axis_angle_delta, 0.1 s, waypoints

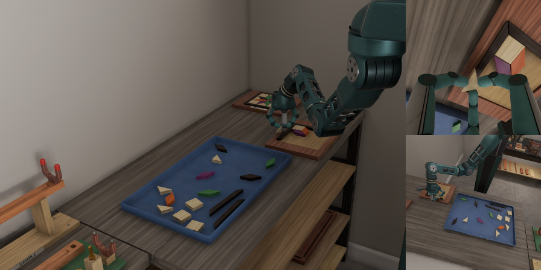R 482 -362 44, 0 -1 -100, -100 -1 0, 20, tips 0 -19 136, 15 9 136, -16 9 136. Base. Camera -191 1090 791, 53 -73 -43, -82 -57 -5

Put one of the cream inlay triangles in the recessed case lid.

position: -2.2 -2.7 -0.7; rotation: 0.57 -0.31 -0.76 0.7; gripper: 1.8; thumb: 0.0 0.1 0.0; index: -0.2 -0.1 -0.1; middle: 0.0 -0.1 -0.1
base: 0.1 0.0 0.0
